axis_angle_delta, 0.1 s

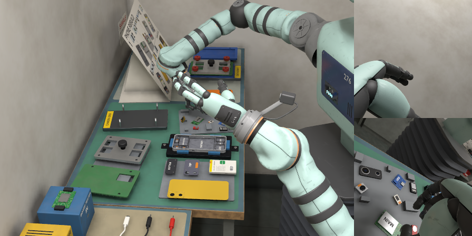R 356 -410 43, -1 1 -100, -67 74 1, 16, tips 13 19 90, 14 59 91, 5 36 62. L 483 126 452, 16 -97 17, -89 -22 -39, 81, tips 13 10 103, 18 -89 104, 3 -89 105. Base. Camera 684 902 872, -16 -83 -53, -98 22 -4

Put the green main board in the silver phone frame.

right position: 0.1 -0.3 -1.5; rotation: -0.77 -0.41 0.49 0.6; gripper: 1.7; thumb: 0.0 0.0 0.0; index: 0.0 0.1 0.0; middle: 0.0 0.0 0.1
left position: 0.0 0.0 0.0; rotation: -0.96 0.12 -0.25 0.1
base: 0.0 0.0 0.0
